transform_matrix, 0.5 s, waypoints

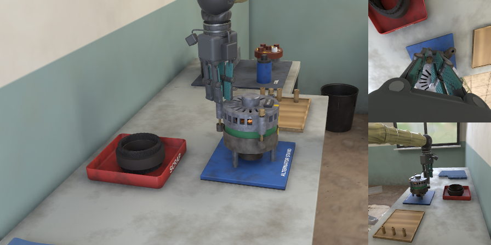R 816 -150 944, 0 0 -100, -80 -61 0, 20. Camera 893 836 1318, 1 -91 -41, -100 2 -6
matrix: 0.606 -0.795 0.002 0.816 -0.795 -0.606 -0.003 -0.150 0.003 0.000 -1.000 0.944; gripper: 0.020

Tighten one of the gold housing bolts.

matrix: 0.990 0.140 0.001 0.816 0.140 -0.990 -0.003 -0.150 0.000 0.003 -1.000 0.944
